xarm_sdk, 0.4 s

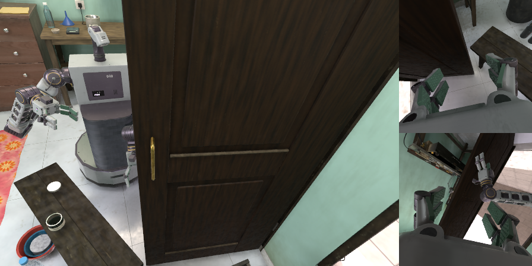R 541 -175 927, 76 63 -15, -65 74 -17, 90. L 784 86 700, 62 -2 -78, -2 -100 0, 91. Camera 1437 15 1562, -68 36 -64, 37 92 12
right.set_servo_cartesian([541.3, -175.3, 927.0, -132.2, 76.7, -91.5])
right.set_gripper_position(682)
left.set_servo_cartesian([784.4, 85.8, 700.3, 179.8, -38.3, -1.2])
left.set_gripper_position(689)

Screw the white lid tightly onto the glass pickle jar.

right.set_servo_cartesian([541.7, -191.3, 873.5, -130.6, 59.6, -86.8])
left.set_servo_cartesian([759.4, 47.3, 668.9, 179.5, -41.9, -5.6])
left.set_gripper_position(758)
